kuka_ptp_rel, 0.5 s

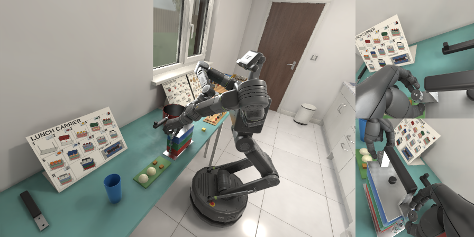R joints 113 16 -102 126 -121 73 -71, 369 63 193, 0 17 -98, 97 23 4, 28, tips 14 25 124, 24 68 125, 7 69 126, -10 42 61, -22 41 54. L joints -23 135 11 124 67 -22 83, 460 260 190, 3 -17 -98, -100 3 -3, 29, tips 15 -25 124, 24 -69 125, 6 -69 125, -10 -41 65, -21 -39 59. Torso joints 260. Base. Camera 363 1037 764, 8 -85 -51, -99 -14 9

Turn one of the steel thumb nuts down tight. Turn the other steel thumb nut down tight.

R: PTP_REL {A1 -0.50, A2 2.38, A3 -0.28, A4 0.03, A5 -0.28, A6 -4.99, A7 -6.90}
R: GRIP(28.0)
R: SET_thumb({thumb_x 1.1, thumb_y -0.5, thumb_z 0.1})
R: SET_little({little_x 0.8, little_y -1.0, little_z 0.8})
L: PTP_REL {A1 -1.32, A2 -0.79, A3 3.21, A4 1.26, A5 -2.85, A6 -6.92, A7 8.33}
L: GRIP(29.8)
